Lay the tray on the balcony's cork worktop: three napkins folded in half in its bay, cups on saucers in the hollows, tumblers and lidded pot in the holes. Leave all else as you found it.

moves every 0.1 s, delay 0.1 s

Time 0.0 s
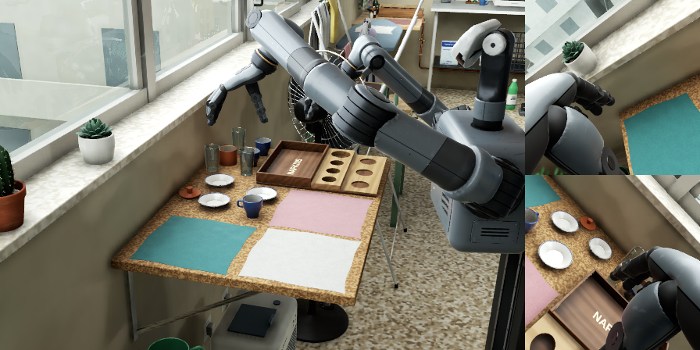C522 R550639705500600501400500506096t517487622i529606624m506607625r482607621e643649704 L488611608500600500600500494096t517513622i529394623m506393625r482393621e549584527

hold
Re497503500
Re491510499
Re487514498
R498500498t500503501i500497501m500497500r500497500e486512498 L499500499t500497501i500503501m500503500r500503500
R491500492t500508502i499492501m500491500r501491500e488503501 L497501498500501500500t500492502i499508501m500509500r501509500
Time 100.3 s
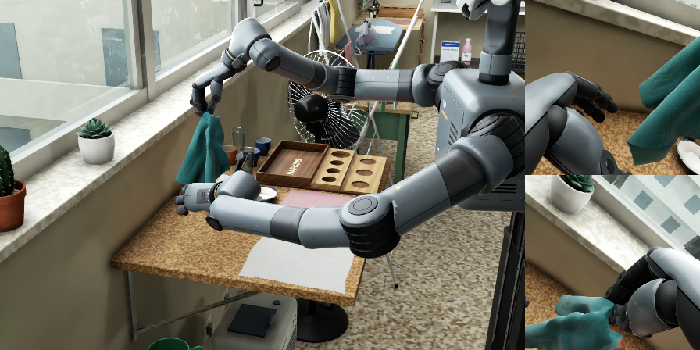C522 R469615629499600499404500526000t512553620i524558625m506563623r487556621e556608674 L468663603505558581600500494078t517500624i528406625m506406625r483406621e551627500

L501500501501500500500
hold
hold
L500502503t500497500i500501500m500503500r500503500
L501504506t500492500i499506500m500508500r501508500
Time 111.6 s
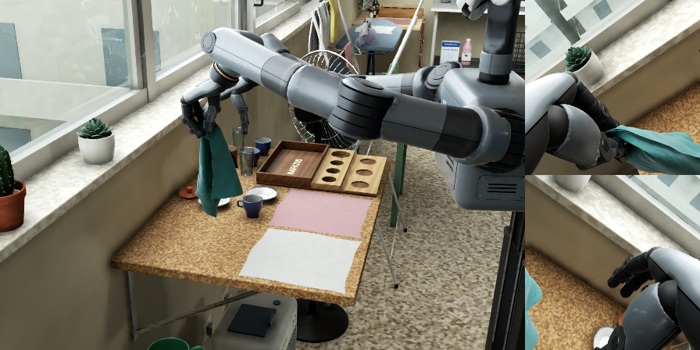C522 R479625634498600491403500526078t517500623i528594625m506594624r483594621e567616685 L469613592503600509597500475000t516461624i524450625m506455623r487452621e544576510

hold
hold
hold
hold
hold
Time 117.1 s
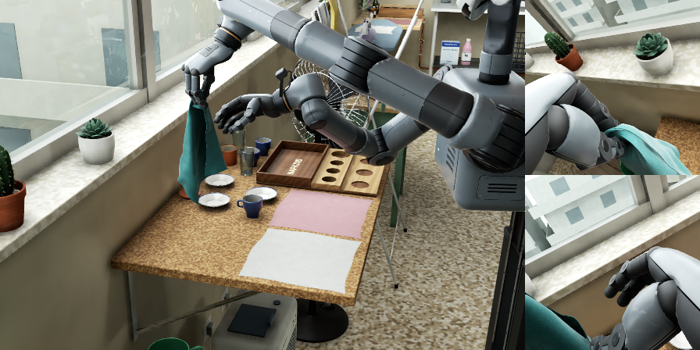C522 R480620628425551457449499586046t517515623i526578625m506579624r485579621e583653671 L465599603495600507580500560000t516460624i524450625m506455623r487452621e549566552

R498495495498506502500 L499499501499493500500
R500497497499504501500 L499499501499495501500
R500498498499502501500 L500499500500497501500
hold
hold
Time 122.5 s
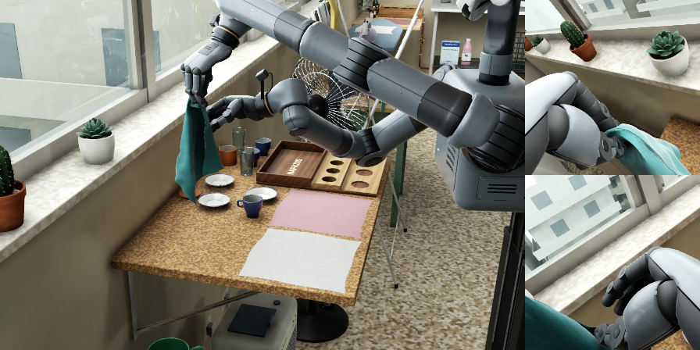C522 R469619625421547461456500590021t517528624i525565625m506565624r486566621e575651665 L465599604493600506573501568000t516460624i524450625m506455623r487452621e551568558

R499501499
R497502498
R496502497
R495502497
R494503497
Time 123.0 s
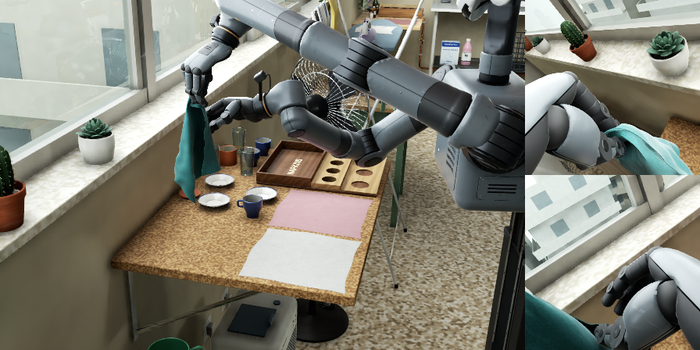C522 R467620624421547461456500590021t517528624i525565625m506565624r486566621e574650665 L465599604493600506573501568000t516460624i524450625m506455623r487452621e551568558

R494504497
R495503497
R494503497
R495503498
R496503498
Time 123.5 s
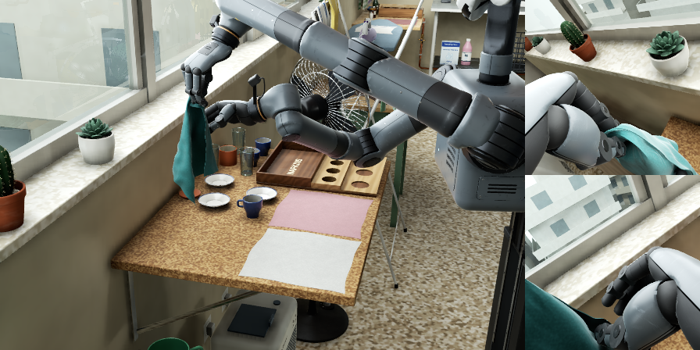C522 R464622623421547461456500590021t517528624i525565625m506565624r486566621e573650663 L465599604493600506573501568000t516460624i524450625m506455623r487452621e551568558

R497502498
R498501499
R499500499
hold
hold
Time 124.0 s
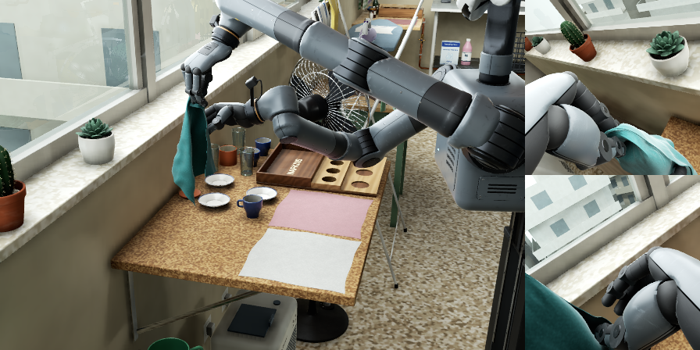C522 R462623622421547461456500590021t517528624i525565625m506565624r486566621e572650662 L465599604493600506573501568000t516460624i524450625m506455623r487452621e551568558

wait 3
R500500501
hold
R499501502
R498501503
R498501503
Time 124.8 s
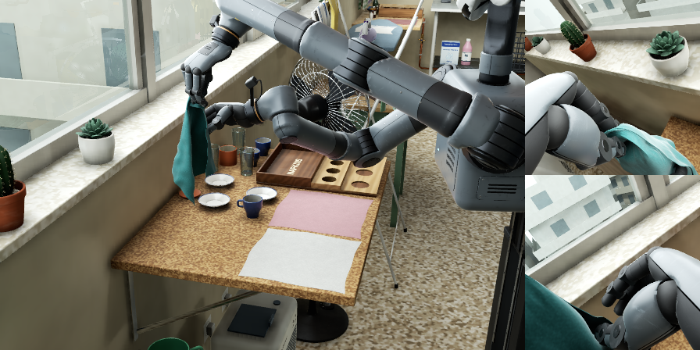C522 R462623623421547461456500590021t517528624i525565625m506565624r486566621e573650663 L465599604493600506573501568000t516460624i524450625m506455623r487452621e551568558

R498501502
R498502501
R498501501
R498501500
R498501500
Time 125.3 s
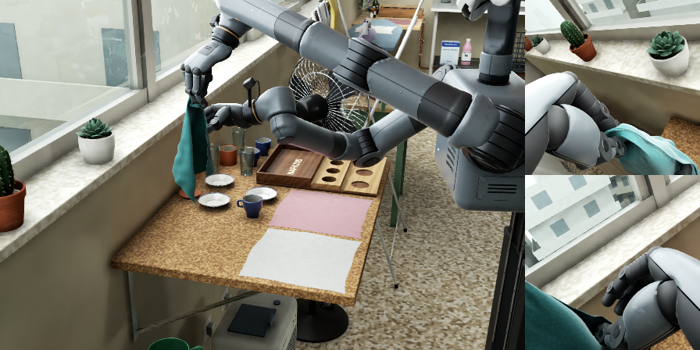C522 R461624624421547461456500590021t517528624i525565625m506565624r486566621e573650663 L465599604493600506573501568000t516460624i524450625m506455623r487452621e551568558

R498501499
R498501499
Re499497502
R499500499
hold
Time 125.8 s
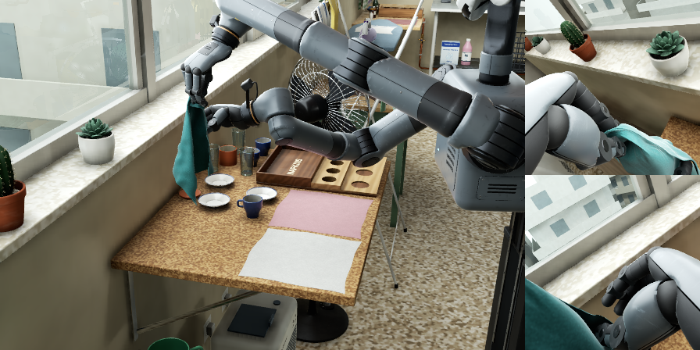C522 R460625623421547461456500590021t517528624i525565625m506565624r486566621e572649663 L465599604493600506573501568000t516460624i524450625m506455623r487452621e551568558

hold
hold
hold
R500501500499498500500
R500501501498496499500
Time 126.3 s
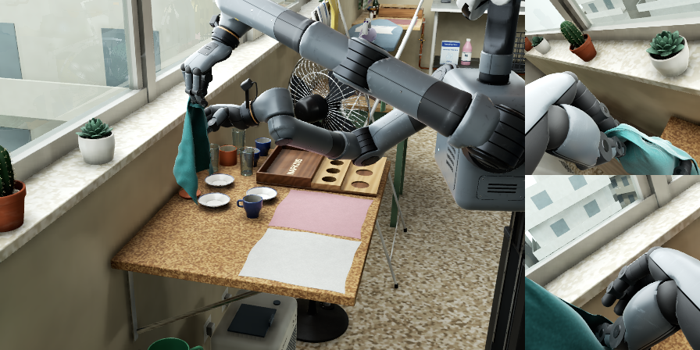C522 R460625623421547461456500590021t517528624i525565625m506565624r486566621e572649663 L465599604493600506573501568000t516460624i524450625m506455623r487452621e551568558

R499501501497493498500
R498502501496491498500
R498502501495490498500
R499502500495490498500
R499502501495491498500
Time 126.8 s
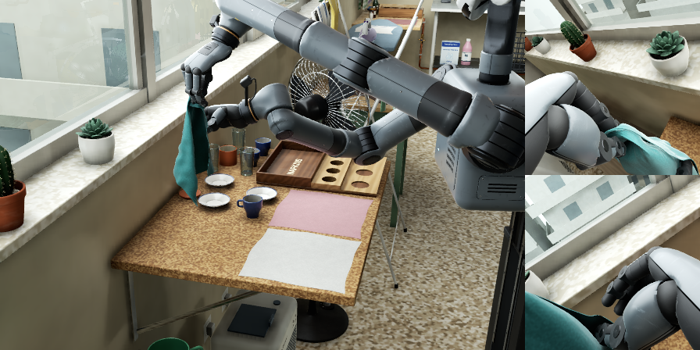C522 R459626623428546448445507583021t517528624i525565625m506565624r486566621e574649666 L465599604493600506573501568000t516460624i524450625m506455623r487452621e551568558

R499502500495490498500
R499502500495490498500
R499502500495490498500
R499502501495491497500
R499503500496491497500e500494510
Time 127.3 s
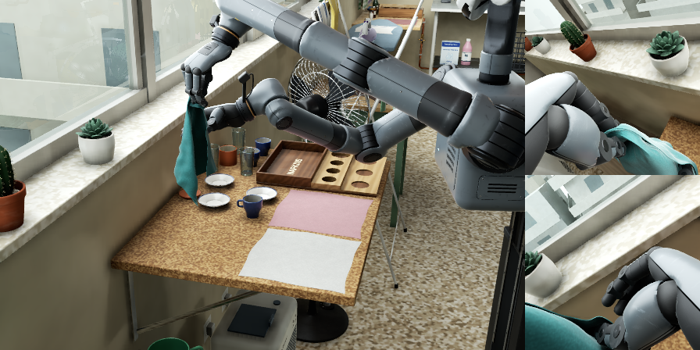C522 R459627622443543430430518569021t517528624i525565625m506565624r486566621e576648670 L465599604493600506573501568000t516460624i524450625m506455623r487452621e551568558

R498502500496491498500
R498501500496492499500
R499500500497494499500
R500500500498496499500
hold
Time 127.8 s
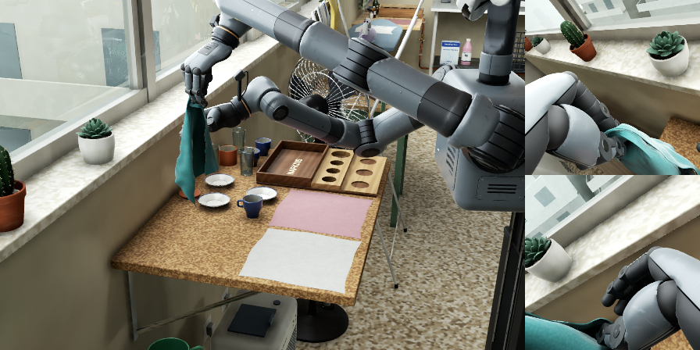C522 R458628622454540420422524557021t517528624i525565625m506565624r486566621e576646673 L465599604493600506573501568000t516460624i524450625m506455623r487452621e551568558

hold
hold
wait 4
R501500499t500503500i500498500m500499500r500497500
Rt500506500i500495500m500496500r501494500
R502500498t500506500
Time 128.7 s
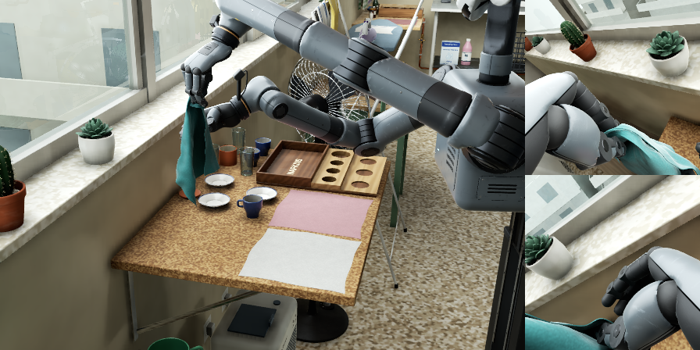C522 R458628622455539420421525556017t517531624i525564625m506564624r486563621e576646673 L465599604493600506573501568000t516460624i524450625m506455623r487452621e551568558

R502500498t500506500i500495500m500496500r501494499
R502500498t500505500i500495500m500496500r501494499
R501499498t500505500i500495500m500496500r501494500
R501499498t500505500i499495500m500496501r500495500
Rt500506500i499494500m500495500r500495500
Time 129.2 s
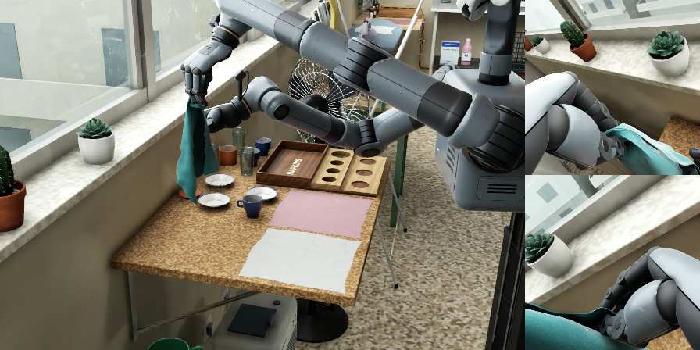C522 R459628621455539420421525556002t517538624i524556625m506558625r487554621e576646673 L465599604493600506573501568000t516460624i524450625m506455623r487452621e551568558

R501500499t500506500i499494500m500495500r500495500
Rt500507499i499494499m500494499r500495500
Ri499493498m500494500
Rt500504498i500495498m500493499
Ri500497499m500493499r500499500
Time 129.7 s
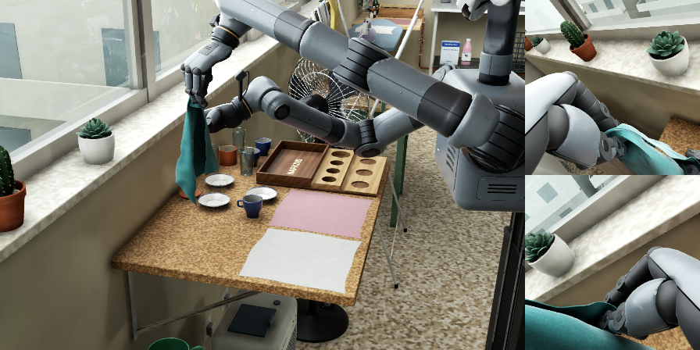C522 R459628620455539420421525556000t517539625i524553625m506553626r487548621e576647673 L465599604493600506573501568000t516460624i524450625m506455623r487452621e551568558

Rt501518494i499490497m500495497
Rt503531488i499484493m500493495
Rt505540481i498478490m500490493
hold
Rm500488493
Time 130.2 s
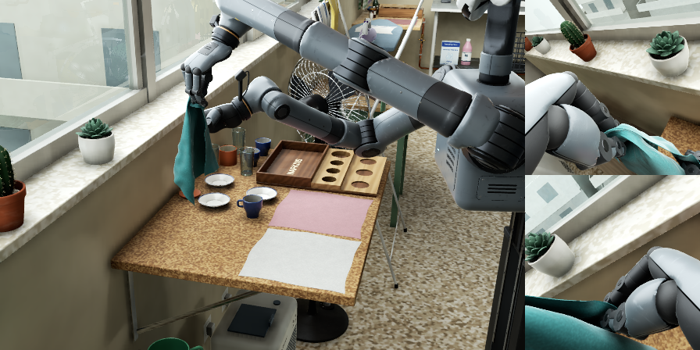C522 R459628620455539420421525556000t517541625i524552625m506554626r487548621e576647673 L465599604493600506573501568000t516460624i524450625m506455623r487452621e551568558

hold
hold
hold
hold
hold
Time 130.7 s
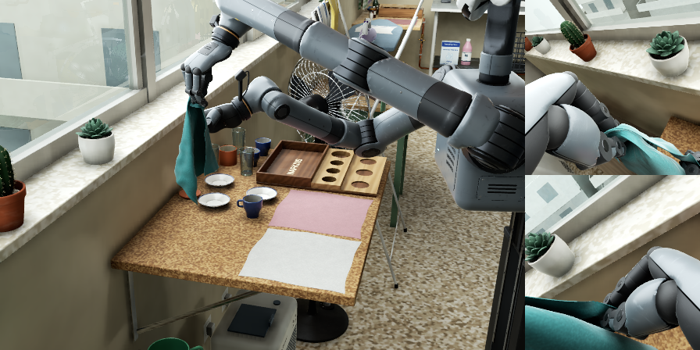C522 R459628620455539420421525556000t517541625i524551625m506554625r487548621e576647673 L465599604493600506573501568000t516460624i524450625m506455623r487452621e551568558

hold
hold
hold
hold
hold
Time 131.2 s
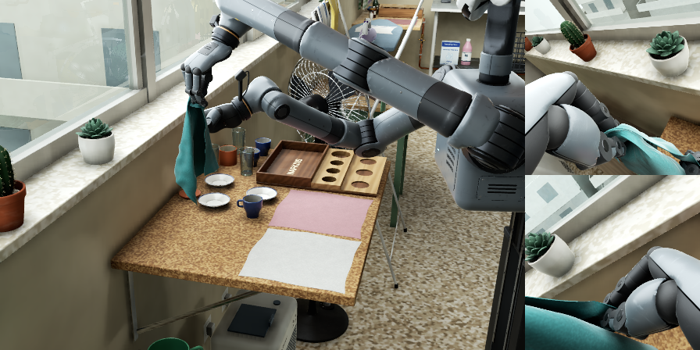C522 R459628620455539420421525556000t517541625i524551625m506554625r487548621e576647673 L465599604493600506573501568000t516460624i524450625m506455623r487452621e551568558

hold
hold
R503498499502499500500 L502501498500501499500
R507497498505497499500 L505502495500503499500
R510495497508495499500 L508503491500505500500
R512494495509494499500 L511504489500507500500
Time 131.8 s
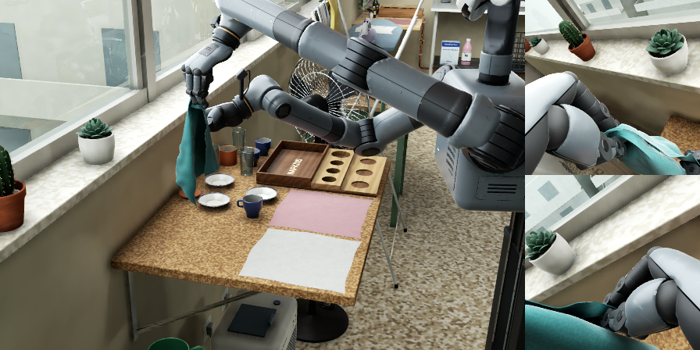C522 R461627620458544420420523555000t517541625i524551625m506554625r487548621e576645675 L466599603494600506575501566000t516460624i524450625m506455623r487452621e549566550

R513494495510494499500 L512504488500508500500
R513494496510494499500 L512505488500508500500
R514494496510493498500 L512505489500508499500
R513494496510493498500 L512505489500507499500
R513494496510494499500 L511504489500507499500
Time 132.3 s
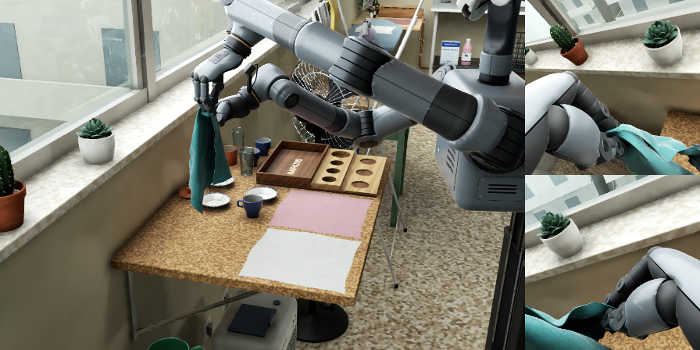C522 R469624618468559426414515549000t517542624i524552625m506554625r487548621e575639679 L473602597495600506584501554000t516460624i524451625m506455623r487452621e547563532

R513494496510494499500 L511505489500508499500
R513493495510493499500 L512505489500508499500
R514494495510493499500 L512505489500508500500
R514494495510494499500 L511504489500508500500
R513494495510494498500e496485506 L511504489500508499500
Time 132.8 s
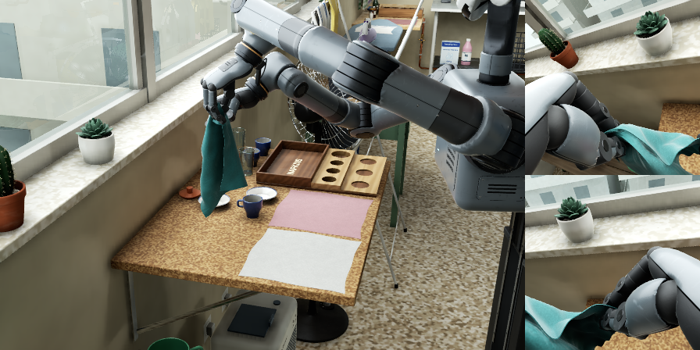C522 R476622616477572435409508541000t517542624i524552625m506554625r487548621e573634682 L479605591496600507591501541000t516460624i524450625m506455624r487452621e548563518

R513494496511494498500 L511505489500507499500
R513494495510493499500 L511505488500507500500
R513494495510493499500 L511505489500508500500
R514494495510493498500 L512505489500508499500
R514494495510494498500 L512505489500508499500
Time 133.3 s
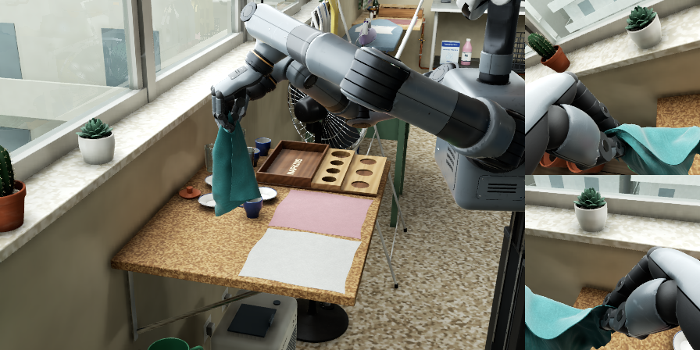C522 R483619614485583447405503532000t517542624i524552625m506554625r487548621e571628684 L484607585497600507596501529000t516460624i524451625m506455624r487452621e550563509

R513494495510494499500 L511505488500508500500
R513494495510493499500 L511505489500508500500
R514494495510493499500 L512505489500508499500
R514494495510494498500 L512504489500508499500
R513494495511494498500 L511504489499508500500
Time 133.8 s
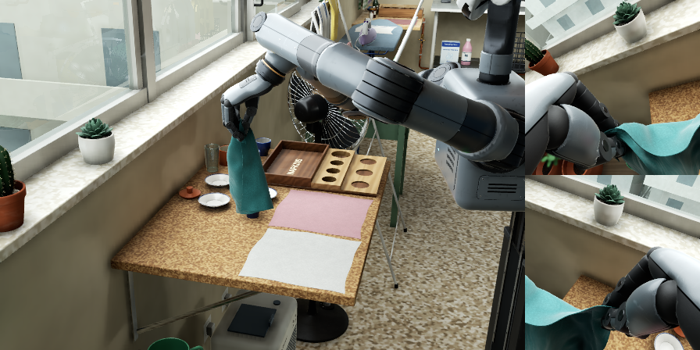C522 R491617612493593464402500519000t515543624i524552625m506554625r487548621e568621684 L491611579499600508599500513000t516460624i524451625m506454624r487452621e554565495

R513494494510494499500 L511505489499508500500
R514495494510494499500 L511505488500507499500
R514495495510493499500 L512505489500507499500
R514494495510493499500 L511505489500508500500
R512496495509495498500 L510504490500508500500
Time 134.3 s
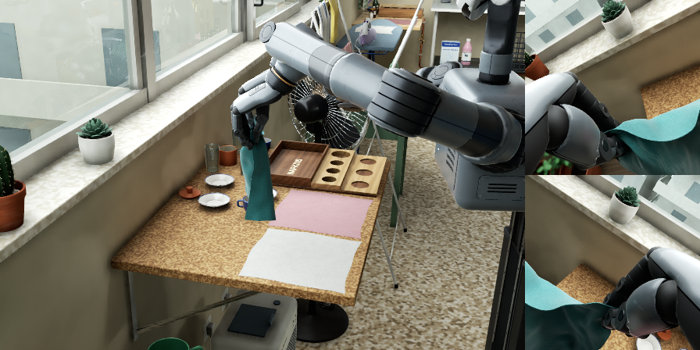C522 R499614610498598482400499508000t515544624i524552625m506554625r487548621e565615683 L498613573500600507600500499000t516460624i524451625m506454624r487452621e559567486

R510496496508496498500 L509504492500506500500
R508497497506496499500 L507503494500504499500
R506498498504497500500 L504502496500503499500
L502501498
hold
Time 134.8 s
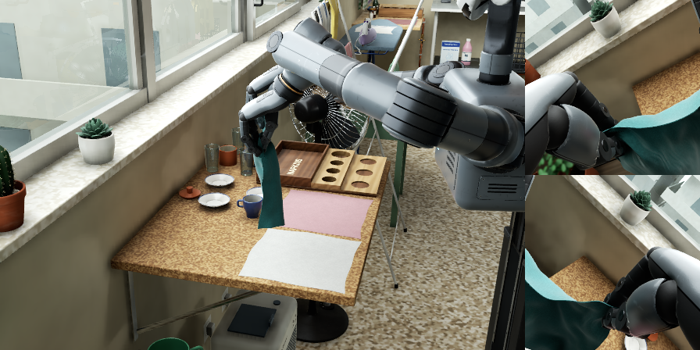C522 R504612608500600493400500501000t515544624i524552625m506554625r487548621e563612682 L501615569501600507599500489000t516459624i524451625m506453624r487452621e563569482

R500500500500500499500
hold
hold
hold
hold
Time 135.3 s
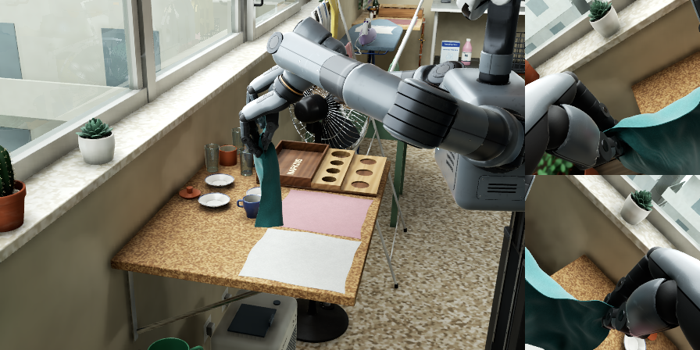C522 R504612608500600493400501501000t515544624i524552625m506554625r487548621e563612682 L501615569502600507599499490000t516459624i524451625m506453624r487452621e563569482

hold
hold
hold
hold
hold
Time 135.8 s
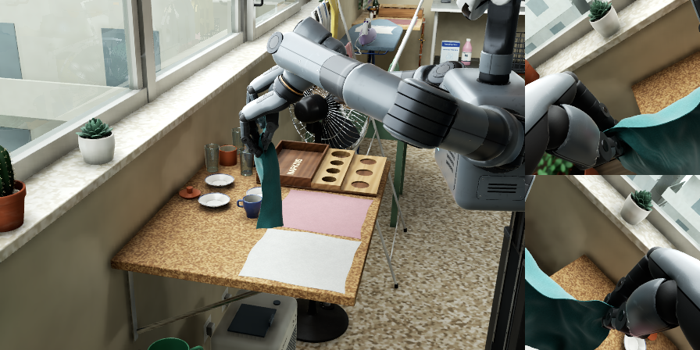C522 R504612608500600493400500501000t515544624i524552625m506554625r487548621e563612682 L501615569502600507599499490000t516459624i524451625m506453624r487452621e563569482

hold
hold
hold
R497499500 L496503501501500500500
R494498501 L492506502
R490497501 L488511504502499500500
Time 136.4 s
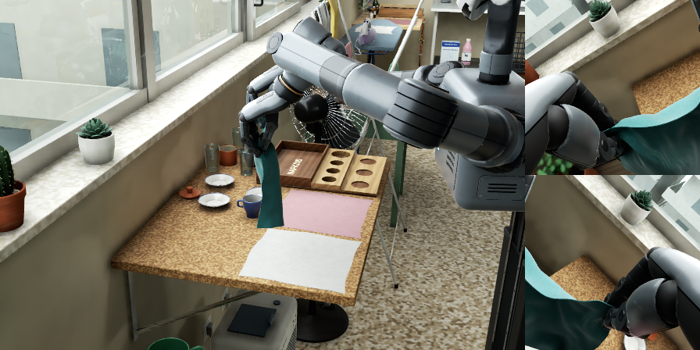C522 R503612608500600493400500501000t515544624i524552625m506554625r487548621e562612681 L500616570502600508599499490000t516459624i524451625m506453624r487452621e562569482

R488496502 L485514506504499500500
R487496502 L485515506504499500500
R488496502500500501500 L486515507504498500500
R489496501 L488514508505498501500e494504506
R490496501 L489515508504499501500
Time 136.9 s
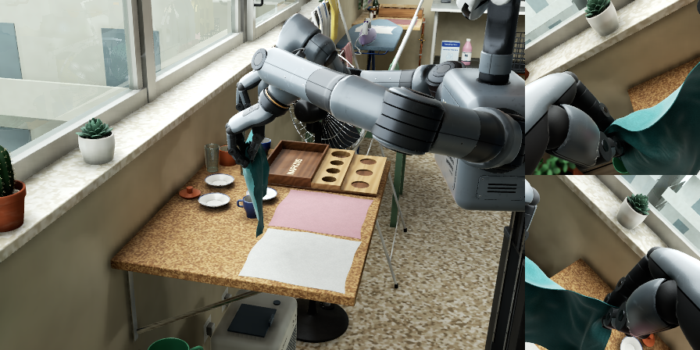C522 R497610609500600493400500501000t515544624i524552625m506554625r487548621e561610680 L493623573502599514600499492000t516459624i524451625m506453624r487452621e558573484

R490496501 L490515508504499500500
R491497501 L491515508504498500500
R491498501 L492515508505498500500
R492497501 L493515508506498500500
R492496501 L494515510506499500500
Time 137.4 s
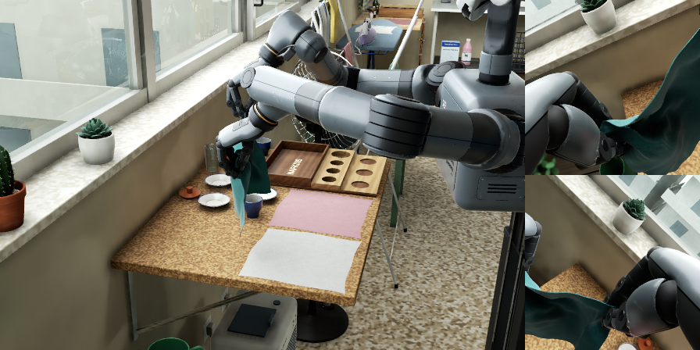C522 R491609610500600493400500501000t515544624i524552625m506554625r487548621e559609678 L488632578501597523600500495000t516459624i524451625m506453624r487452621e554577487

R493497501 L495515511506499500500
R493498501 L496516512506499500500
R494497500 L497515514506498500500
R494497500 L498515515506498500500
R495498500 L499515515506499500500
